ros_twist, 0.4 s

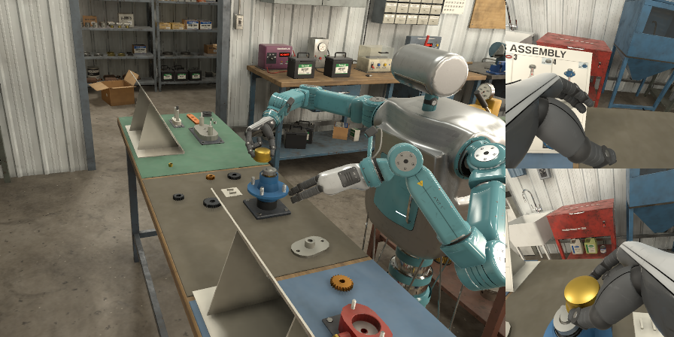R 530 -189 180, 8 77 -63, 99 -11 0, 29, tips 15 16 124, 14 74 125, 7 45 63. L 563 176 234, 23 -73 -64, -96 -29 0, 70, tips 15 -4 125, 21 -90 126, 4 -90 125. Base. Camera 1004 925 657, -34 -85 -40, -94 35 6

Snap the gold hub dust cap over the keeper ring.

right_twist: {linear: {x: -0.031, y: 0.065, z: -0.027}, angular: {x: 0.00, y: 0.00, z: 0.00}}
right_gripper: {position: 0.013}
right_thumb: {thumb_x: 0.000, thumb_y: 0.000, thumb_z: 0.000}
right_index: {index_x: 0.000, index_y: 0.000, index_z: 0.000}
right_middle: {middle_x: 0.000, middle_y: 0.000, middle_z: 0.000}
left_twist: {linear: {x: 0.000, y: 0.000, z: 0.000}, angular: {x: 0.00, y: 0.00, z: 0.00}}
left_gripper: {position: 0.071}
left_thumb: {thumb_x: 0.000, thumb_y: 0.000, thumb_z: 0.000}
left_index: {index_x: 0.000, index_y: 0.000, index_z: 0.000}
left_middle: {middle_x: 0.000, middle_y: 0.000, middle_z: 0.000}
cmd_vel: {linear: {x: 0.000, y: 0.000}, angular: {z: 0.000}}
